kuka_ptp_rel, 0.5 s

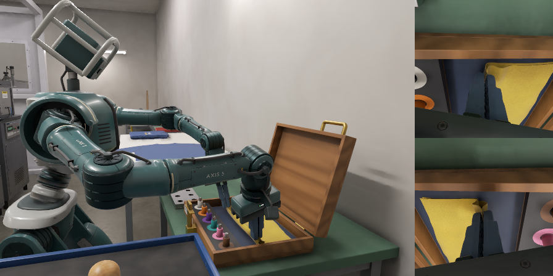R joints 67 59 -65 77 91 -81 88, 539 -367 45, 14 27 -95, -94 -26 -21, 2. L joints 90 -7 -102 63 89 -63 160, 513 -150 37, 19 -24 -95, 98 -2 20, 2. Torso joints 339. Base. Camera 307 -991 387, 17 97 -15, 99 -17 1

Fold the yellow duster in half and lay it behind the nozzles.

R: PTP_REL {A1 -1.16, A2 1.40, A3 -0.35, A4 1.82, A5 0.64, A6 -0.51, A7 0.83}
R: GRIP(3.1)
L: PTP_REL {A1 0.11, A2 -0.14, A3 -1.38, A4 1.42, A5 1.85, A6 0.52, A7 1.27}
L: GRIP(3.1)
